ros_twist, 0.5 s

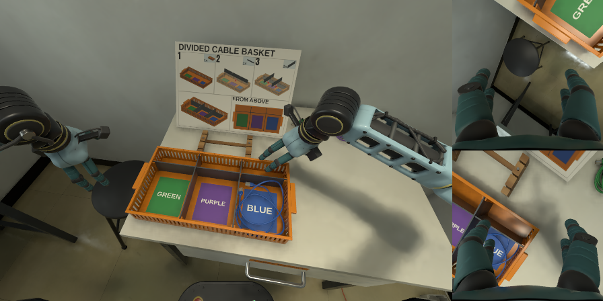R 466 -169 876, 28 13 -95, 43 -91 0, 112, tips 18 -66 131, 19 66 131, -19 66 131, -19 -66 131. L 420 340 912, 30 9 -95, -88 -35 -31, 112, tips 19 66 131, 19 -66 131, -19 -67 131, -19 66 131. Base. Head 0 52. Camera 128 0 1324, 62 0 -79, 0 -100 0

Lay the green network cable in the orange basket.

right_twist: {linear: {x: -0.001, y: 0.000, z: 0.001}, angular: {x: 0.00, y: 0.00, z: 0.00}}
right_gripper: {position: 0.112}
right_thumb: {thumb_x: 0.000, thumb_y: 0.000, thumb_z: 0.000}
right_index: {index_x: 0.000, index_y: 0.000, index_z: 0.000}
right_middle: {middle_x: 0.000, middle_y: 0.000, middle_z: 0.000}
right_ring: {ring_x: 0.000, ring_y: 0.000, ring_z: 0.000}
left_twist: {linear: {x: -0.001, y: 0.000, z: 0.000}, angular: {x: 0.00, y: 0.00, z: 0.00}}
left_gripper: {position: 0.112}
left_thumb: {thumb_x: 0.000, thumb_y: 0.000, thumb_z: 0.000}
left_index: {index_x: 0.000, index_y: 0.000, index_z: 0.000}
left_middle: {middle_x: 0.000, middle_y: 0.000, middle_z: 0.000}
left_ring: {ring_x: 0.000, ring_y: 0.000, ring_z: 0.000}
cmd_vel: {linear: {x: 0.022, y: -0.031}, angular: {z: 0.178}}
head: {pan: 0.00, tilt: 0.00}
